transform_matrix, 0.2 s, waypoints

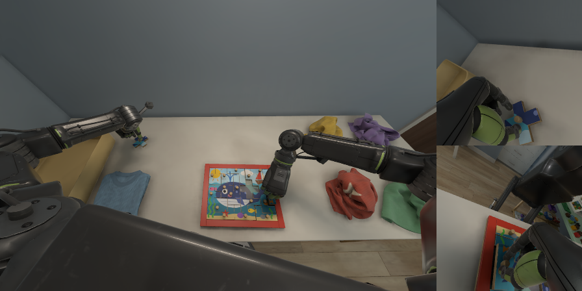R 316 -138 52, -1 0 -100, -99 13 1, 2, tips 15 33 125, 16 56 126, 6 44 71, -10 41 63, -21 39 57. L 443 521 45, 0 0 -100, -28 -96 0, 14, tips 15 -26 125, 15 -67 126, 7 -44 74, -10 -40 66, -21 -39 59. Base. Camera 93 19 606, 57 14 -81, 24 -97 0
right matrix: -0.129 -0.992 -0.007 0.316 -0.992 0.129 0.000 -0.138 0.001 0.007 -1.000 0.052; gripper: 0.002; thumb: 0.015 0.033 0.125; index: 0.016 0.056 0.126; middle: 0.006 0.044 0.071; ring: -0.010 0.041 0.063; little: -0.021 0.039 0.057
left matrix: 0.961 -0.275 0.005 0.443 -0.275 -0.961 0.003 0.521 0.004 -0.005 -1.000 0.045; gripper: 0.014; thumb: 0.015 -0.026 0.125; index: 0.015 -0.067 0.126; middle: 0.007 -0.044 0.074; ring: -0.010 -0.040 0.066; little: -0.021 -0.039 0.059
base: 0.000 0.000 0.000

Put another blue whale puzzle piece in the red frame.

right matrix: -0.133 -0.990 0.042 0.315 -0.991 0.133 -0.002 -0.139 -0.004 -0.042 -0.999 0.049; gripper: 0.000; thumb: 0.015 0.037 0.125; index: 0.016 0.052 0.125; ring: -0.010 0.041 0.064
left matrix: 0.961 -0.276 0.005 0.443 -0.276 -0.961 0.003 0.521 0.004 -0.005 -1.000 0.045; gripper: 0.015; index: 0.015 -0.068 0.126; ring: -0.010 -0.040 0.065; little: -0.022 -0.039 0.059
